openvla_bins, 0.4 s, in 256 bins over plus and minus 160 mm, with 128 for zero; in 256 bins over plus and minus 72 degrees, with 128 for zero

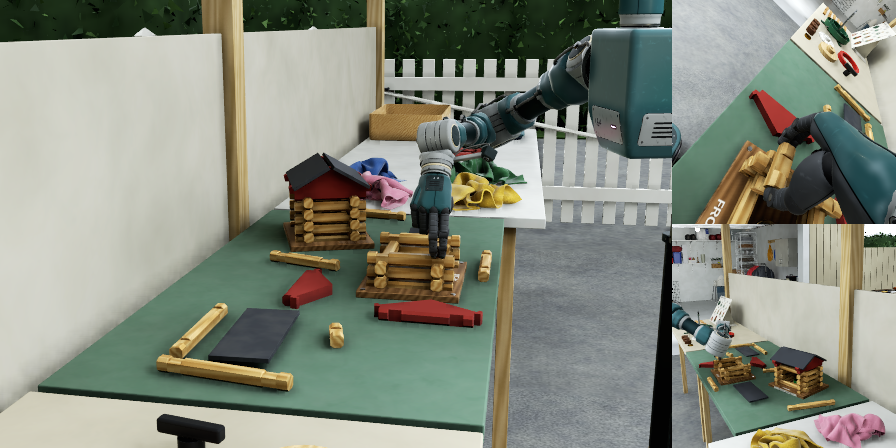R 201 42 1642, 1 97 25, -20 25 -95, 55, tips 15 11 124, 23 81 126, 7 81 126, -10 43 55, -22 42 51. Base. Camera 524, -1 -97 -23

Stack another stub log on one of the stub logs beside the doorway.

128 136 130 128 128 128 107 128 128 128 128 128 128 128 128 128 128 128 128 128 128 128 128 128 128
